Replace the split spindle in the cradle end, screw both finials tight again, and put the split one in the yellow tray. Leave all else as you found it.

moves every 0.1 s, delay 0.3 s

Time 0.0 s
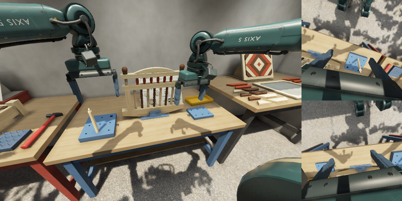C530 R540556342500600500405500469110e597498293 L453544328500600500405500467110e409501268 E482531

hold
R500498500 L500498500
R500492500e500492500 L500492500e500492500
R500483500e500483500 L500484500e500483500
R500476500e500477500 L500477500e500478500
R500473500e499476499 L500473500e501476500
R500474500e499477499 L500474500e501477500
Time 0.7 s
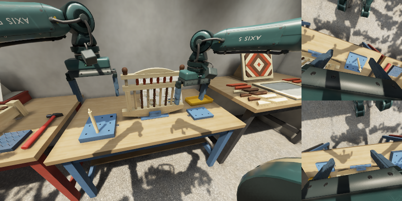C530 R540555342500600500405500469110e597497293 L453544328500600500405500467110e410501268 E482531

R500477500e500478500 L500477500e501478500
R500479500e500479500 L500479500e500479500
R500480500e500480500 L500480500e500479500
R500481500e500480500 L500480500e500479500
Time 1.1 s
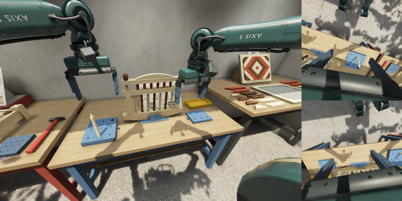C530 R540554342500600500405500469110e597497292 L453543328500600500405499467110e410501268 E482531

R500481500e500480500 L500481500e500480500
R500484500e501481501 L500483500e499481500
R500489500e501485501 L500489500e498485501
R500497500 L500497500
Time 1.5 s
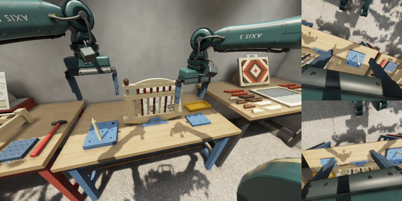C530 R540554342500600500405500469110e597497292 L453543328500600500405499467110e410501268 E482531

hold
hold
hold
hold
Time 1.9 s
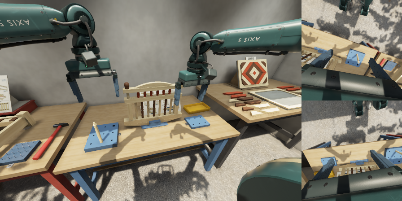C530 R540556342501600500405500469110e597498293 L453545328500600500405499467110e409501268 E482531

B502499500
B506495498
B513489496
B520483494
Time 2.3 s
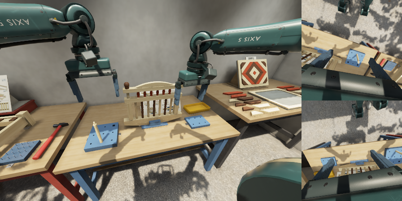C530 R540556342500600500405500469110e597498293 L453544328500600500405500467110e409501268 E482531

B527477493
B533473491
B537469489
B540466488
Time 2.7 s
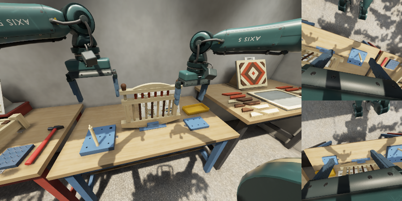C530 R540556342501600500405501469110e598498293 L453544328500600500405500467110e409501269 E482531

B543464488
B545462488
B544463487
B544463487
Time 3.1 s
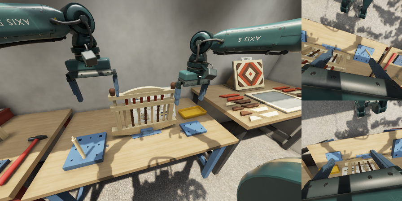C530 R540556342500600500405500469110e597498293 L453544328500600500405500467110e409501269 E482531

B542465488
B538468489
B535471490
B530475492
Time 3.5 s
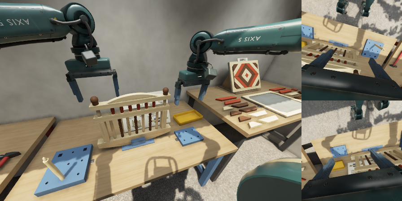C530 R540556342500600500405500469110e597498292 L453545328499600500405499467110e409501268 E482531

B524480493
B517486495
B510492497
hold
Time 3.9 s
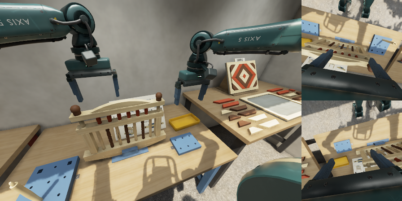C530 R540556342500600500405500469110e597498292 L453545328499600499405499467110e409501268 E482531

hold
hold
hold
hold
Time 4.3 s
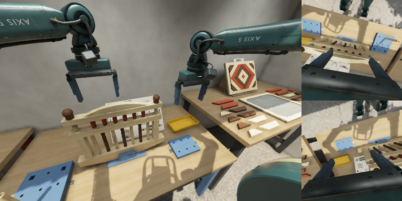C530 R540556342500600500405500469110e597498293 L453545328499600500405499467110e409501268 E482531

E504502
E522513
E549529
E569541
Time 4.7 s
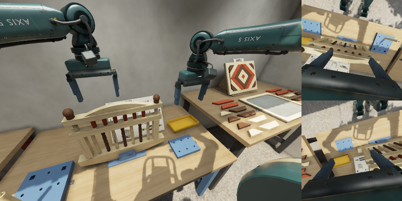C530 R540556342500600500405500469110e597498293 L453544328500600500405499467110e409501268 E482531

E569542
E549529
hold
hold
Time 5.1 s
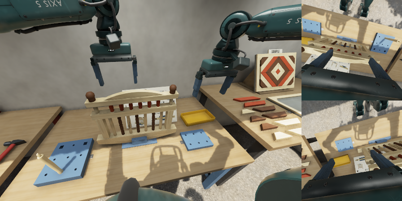C538 R566553330500600500400500492110e610494269 L478541337499600500400499490110e421498289 E495539

hold
hold
hold
hold
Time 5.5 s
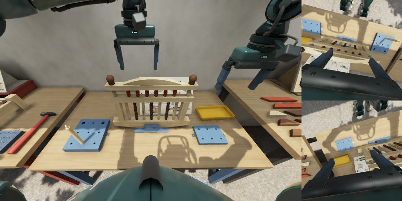C541 R575552324500600500400500501110e614493260 L488540339499600500400499499110e427497297 E500542

hold
R502499500500501500500
R506498500501505501500
R513496500502510503500
R520494500503514504500e510505485
R526492500503519505500e512506480
R530491498504523507500e514510477
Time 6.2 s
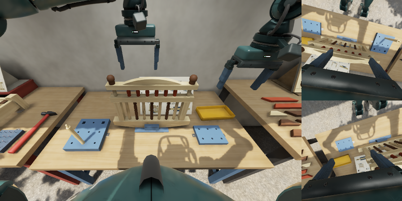C541 R578551324499600501400499508110e615494258 L488540339500600500400500499110e428497297 E500542

R535493497504526510500e517515473
R537496496503529512500e518520473
R536499495502531514500e519525474
R534503495501531516500e518530475
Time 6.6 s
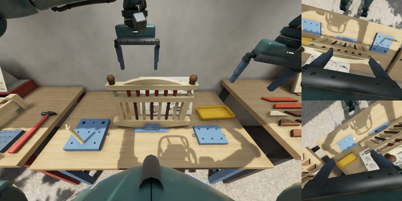C541 R591547324490599509409487539110e621499248 L488540339500600500400500499110e427497297 E500542

R531507495500530519500e517535478
R526512497498530521500e515538483
R519516500496528522500e513540489
R511519504494526522500e511543496
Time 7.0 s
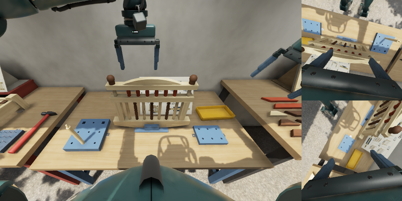C541 R605548321472594519440467573110e629511237 L488540339500600500400500499110e427497297 E500542

R502520508493522522500e508543503
R494521512492519522500e506541508
R488519515491515521500e502537514
R482516517490512519500e501535518
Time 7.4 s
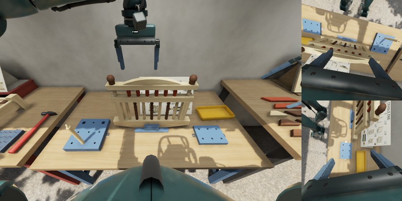C541 R610556323452583527485461591110e634530235 L488540339500600500400500499110e427497297 E500542

R479514518490510517500e498529521
R476510518490507514500e496523522
R475507517491505512500e495519521
R477504515492504509500e495514520
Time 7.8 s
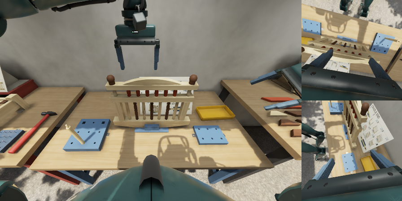C541 R604563330435571528513474596110e634544242 L488540339499600500400499499110e427497297 E500542

R480503513493503507500e495510518
R484501510495501505500e496506513
R488501506497500504500
R494500503
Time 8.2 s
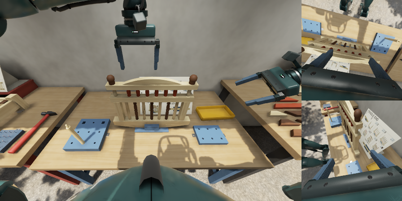C541 R594566336427564523522489597110e632550251 L488540339499600500400499499110e427497297 E500542

R498500501
R500500500500501500500
R500500500
hold
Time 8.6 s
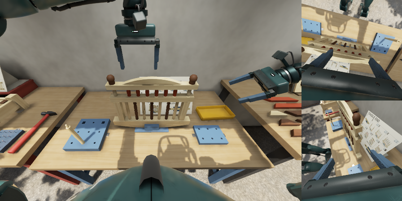C541 R591566338425562522522493597110e631551254 L488540339499600500400499499110e427497297 E500542

hold
Re500498501
Re501495499
R500500500500500500460e502491498 L500500500500500500460
R497498504500502500460e501493501 L501500505504501498460
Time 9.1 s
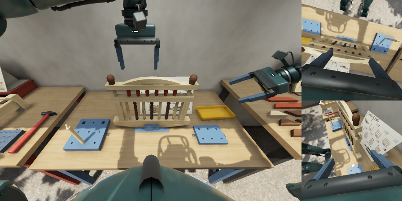C541 R591566338425562522523493597110e631551253 L488540339499600500400499499110e427497297 E500542

R492494511500505501460 L504498512510503496460
R484486522501512504461 L507494524521507491460
R477477534503519507500 L512489536532511485467
R475467541504526512500 L515482541538515480500
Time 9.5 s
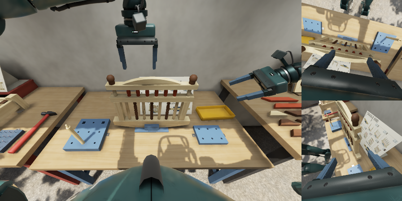C541 R590566339425562524525493597091e631549253 L488540340501600504400501500093e427497297 E500542

R477459544504530518500 L516474540539517478500
R481452543505531526500 L516468534537518476500e461519492
R484447539506529533500 L516464525533518474500e464523494
R488443533506526539500 L514463515529517473500
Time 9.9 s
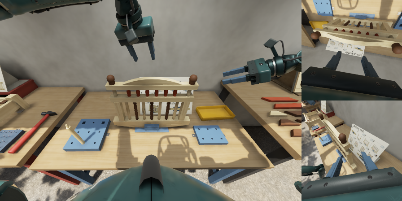C541 R580553356430549552558496581056e630550257 L494533357531582549406520526056e413500294 E500542

R492441528506522544500 L512461508525516471500
R496451518505515539500 L507468503518512475500
R499469509504507527500 L503479500511508483500
R501479504503504518500 L502486498507505489500
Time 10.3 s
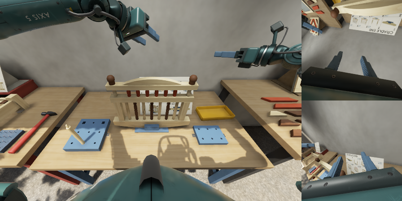C541 R575530371441508580578529555056e629551260 L500519364568537563427534559056e400511292 E500542

R501485504503503515500 L501488498505504491500
R500484503503502515500 L500489499505504491500
R500486503502502514500 L499489499505504491500
R500484504502503514500 L499489498505504490500
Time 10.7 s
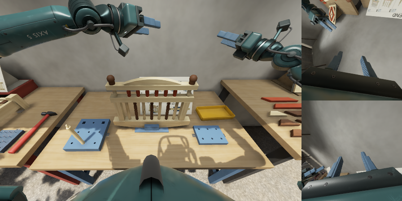C541 R574519374449486585570550551056e628551261 L501511364579515559440539570056e396517292 E500542

R501475502504501525500e501478503 L497482495508505485500e494513498
R502465501506499539500e497489510 L494474493513507478500e493508497
R503467502503495547500e493501516 L489471492513507474500e494508497
R504473503499491549500 L484473493510505474500
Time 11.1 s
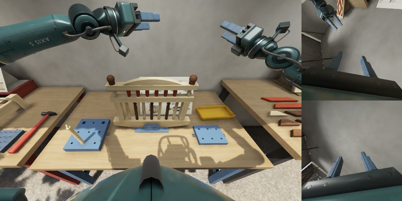C541 R574511375457470585556564552056e629546262 L501506363584497555451541577056e394522292 E500542

R504484504493488548500 L478478499501503472500
R503493506489487547500 L474483506489502469500
R503501508486486546500 L470489514479501468500e496509498
R503506509484486543500 L470495519472500468500e495495495
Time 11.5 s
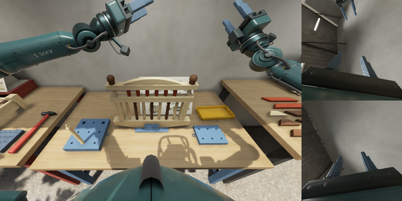C541 R576500376478447582497585553056e625547269 L495494360579459546474545585056e392528291 E500542

R502510509483487543500 L469501523468498468500e496491495
R500513509482488545500 L467509526464497466500e496491495
R498518510481489546500 L464519529461494466500e498490496
R496520508480491546500 L463528528459491467500e499487496
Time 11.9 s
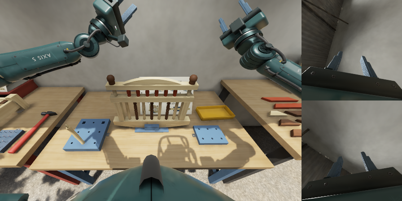C541 R577502380494457590435571529056e623548273 L482492367556448565503579561056e390529290 E500542

R494523507479493546500e492499512 L466538525457489469500
R492526505478496546500e491499513 L470545520457488472500
R489529503476499546500e488500516 L475552514456487475500
R486531501475501545500e485503518 L479555507456486479500
